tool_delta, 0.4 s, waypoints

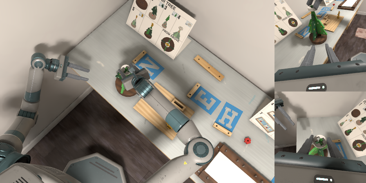R -68 1142 531, -38 63 68, 87 0 49, 56. L -293 1220 531, 82 57 -4, -6 0 -100, 42. Base. Camera 1392, -1 94 33, 100 1 0

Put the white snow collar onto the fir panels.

R492502509500500500490 L500500500500500500500 B500499500
